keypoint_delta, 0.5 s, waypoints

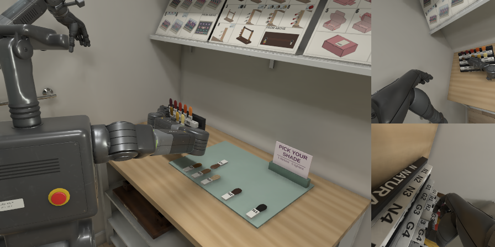R -55 535 1340, 75 25 62, -62 -6 78, 10, tips 18 29 107, 18 63 108, 6 45 62, -10 43 55, -22 42 51. L -422 142 1095, 1 100 8, -20 8 -98, 96, tips 15 12 123, 21 -106 124, 4 -106 125, -13 -107 122, -28 -104 102. Base. Camera 650, 1 39 92, 100 -3 0

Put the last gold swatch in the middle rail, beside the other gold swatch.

R499506508498512492513513477t500506497i501492496m500500500r500500500l500500500 L500500499501500501500499501 B500500500
